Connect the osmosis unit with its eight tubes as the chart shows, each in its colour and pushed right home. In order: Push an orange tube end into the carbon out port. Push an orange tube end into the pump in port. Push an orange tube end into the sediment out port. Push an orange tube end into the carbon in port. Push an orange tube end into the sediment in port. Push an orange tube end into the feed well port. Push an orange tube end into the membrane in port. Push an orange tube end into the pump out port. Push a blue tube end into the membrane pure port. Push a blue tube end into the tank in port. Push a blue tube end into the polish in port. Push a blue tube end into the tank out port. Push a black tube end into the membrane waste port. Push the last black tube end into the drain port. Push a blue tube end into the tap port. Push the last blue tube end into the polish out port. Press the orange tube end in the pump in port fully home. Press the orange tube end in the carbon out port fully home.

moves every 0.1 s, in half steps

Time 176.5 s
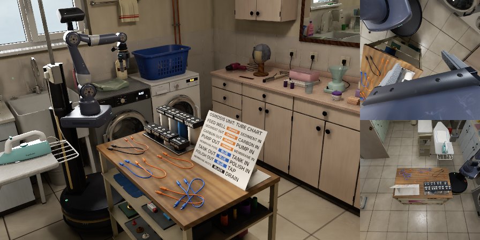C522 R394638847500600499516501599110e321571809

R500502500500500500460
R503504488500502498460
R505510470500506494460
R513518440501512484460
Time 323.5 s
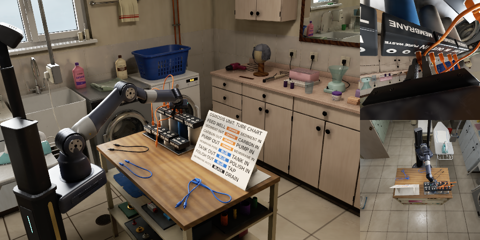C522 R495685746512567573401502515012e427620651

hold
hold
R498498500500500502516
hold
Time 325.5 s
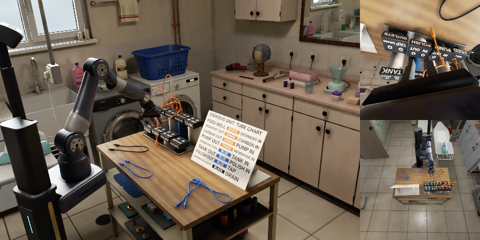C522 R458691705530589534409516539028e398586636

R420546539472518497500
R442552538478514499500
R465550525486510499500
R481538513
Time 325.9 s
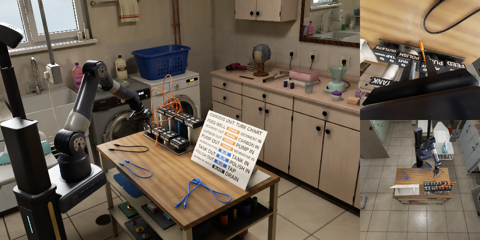C522 R445701713535593515414525545028e394592649

R496520504
R500510500
R500504498
hold
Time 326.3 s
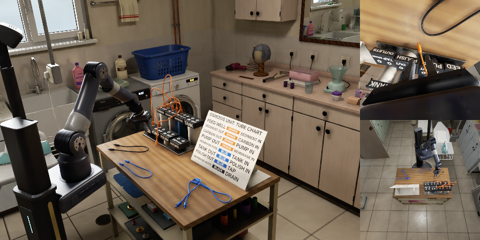C522 R444704713535593515414525545028e394593651

hold
R504518498
R510536498498500500500
R518554497
R522566497
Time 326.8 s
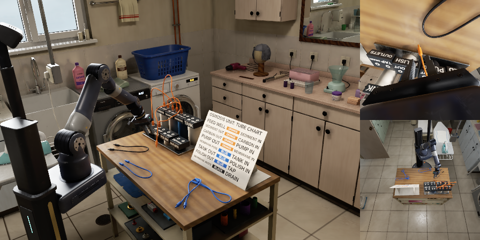C522 R446710713535593514414525545028e397597654

R524568503
R522560509500498500500
R520548511
R517536513500500500500
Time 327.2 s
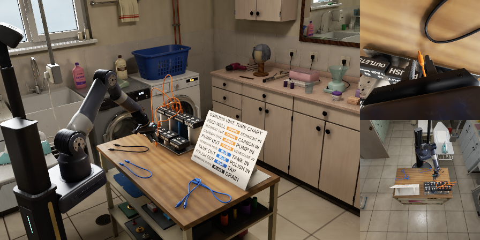C522 R451724715534593514414525544028e403606660

R512524510
R506514506
R504508502
hold
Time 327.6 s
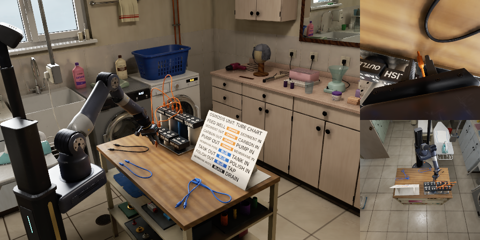C522 R453727716534593513414525544028e404610662

hold
R498500498500500500472
hold
hold
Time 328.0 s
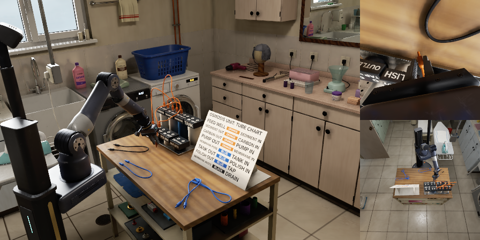C522 R453727716534593513414525544015e404609662

R500502500
hold
hold
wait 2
R498492498502502500500
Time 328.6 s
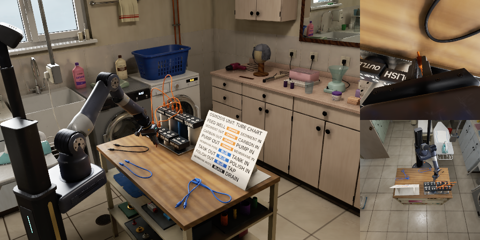C522 R453727716534593513414525544013e404610662

R496480496506504498500
R492460496512510495500
R490442500518516491500
R487428515527524487500
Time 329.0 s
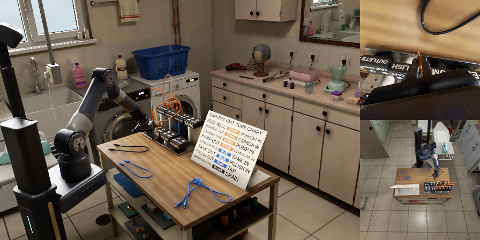C522 R452717716541589520420524555013e401603658

R489424534535530485500
R494430550539532484500
R503442560539534482500
R521460563539534482500
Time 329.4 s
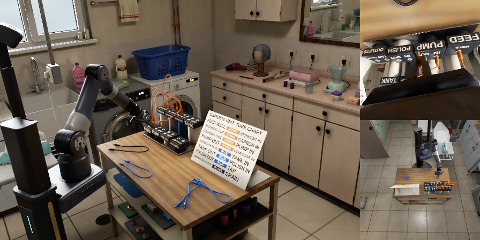C522 R451702728558575532439514578013e393597656

R540478558537532484500
R552498542531524487500
R553514530522518491500
R541518518512510495500
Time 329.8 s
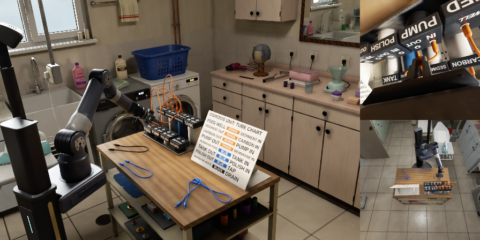C522 R461702736569563534454503589013e395605663

R524514511506504496500
hold
R504504500
hold
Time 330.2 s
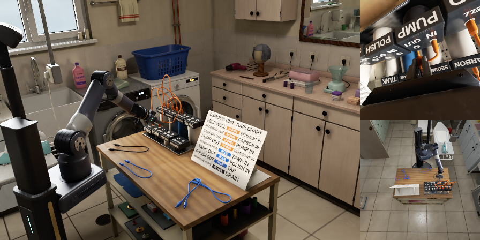C522 R464703738571561535455501589013e397608664

hold
hold
hold
hold
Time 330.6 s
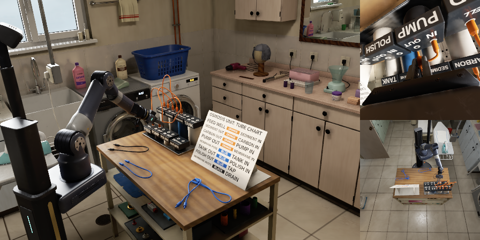C522 R464703738571561535455501589013e397608664

hold
hold
R500506500
R502512502
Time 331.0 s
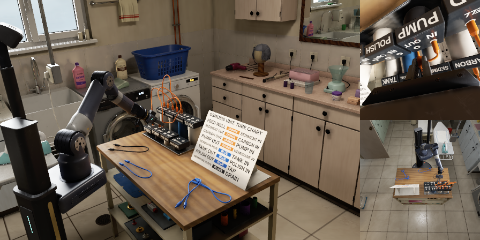C522 R464704738571561535455501589013e397608665

R502516502
R502518500
R500516500
R500514500
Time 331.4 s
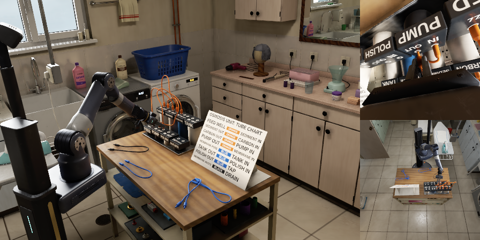C522 R465707738571561535455501589013e398610666

R500512500
R500510498
hold
R500508500
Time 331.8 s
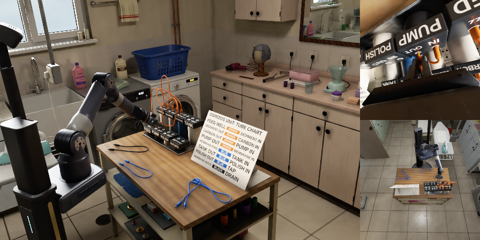C522 R465707738571561535455501589013e398611666

hold
hold
R500514500
R500524500
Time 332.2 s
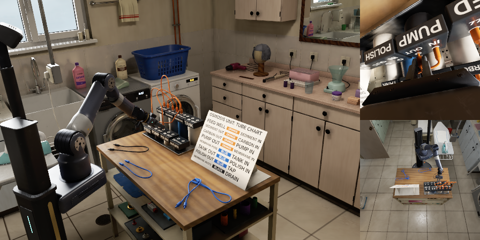C522 R465709738571561535455501589013e398611666

R500526500
R500526500
hold
hold
